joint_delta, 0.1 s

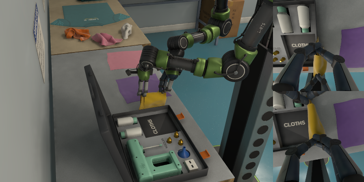R joints -30 -17 113 23 -65 108, 392 -36 139, 34 -9 -94, -1 -100 10, 0, tips 0 -13 143, 12 -6 144, -12 -1 145. L joints -24 9 88 34 -79 106, 503 -28 140, 11 2 -99, -8 -100 -3, 0, tips 0 0 143, 12 0 147, -12 -12 145. Torso joints 783. Base. Camera 757 1035 884, -18 -81 -56, -98 21 0

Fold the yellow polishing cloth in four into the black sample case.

R456518468480531538500t500505498i500497499m500495497 L529483504509494468500t500492496i500509495m500503499 B500500500
